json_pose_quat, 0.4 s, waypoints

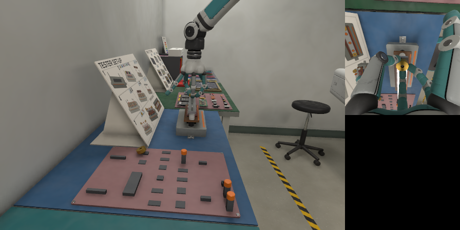R 639 -160 105, 0 0 -100, -83 56 0, 25, tips 0 -20 146, 109 -35 133, 12 16 146, -12 17 146, -106 -35 135. Camera 358 720 322, 37 -87 -32, -92 -40 2
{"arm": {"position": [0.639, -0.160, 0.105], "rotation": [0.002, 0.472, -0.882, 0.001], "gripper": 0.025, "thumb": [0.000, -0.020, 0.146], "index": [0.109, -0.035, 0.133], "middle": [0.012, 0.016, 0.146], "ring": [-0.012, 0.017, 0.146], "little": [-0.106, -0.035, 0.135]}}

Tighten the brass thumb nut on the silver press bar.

{"arm": {"position": [0.639, -0.160, 0.106], "rotation": [0.003, 0.147, -0.989, 0.000], "gripper": 0.009, "thumb": [0.000, -0.011, 0.141], "index": [0.099, -0.032, 0.139], "middle": [0.006, 0.010, 0.142], "ring": [-0.007, 0.010, 0.143], "little": [-0.101, -0.033, 0.139]}}
